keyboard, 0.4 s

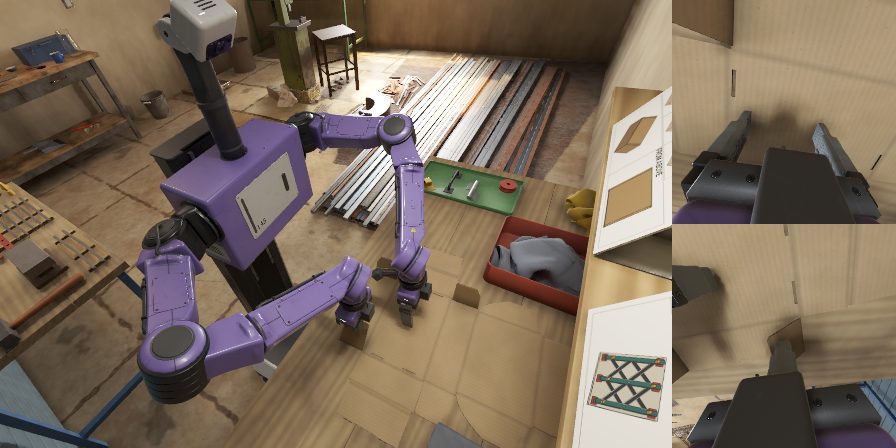R -42 754 379, 0 100 -1, -49 -1 -87, 0. L 114 799 445, 8 100 -4, -48 0 -88, 90. Base. Camera 815, -9 71 70, 99 13 0

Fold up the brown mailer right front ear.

R> d7 f31 w12
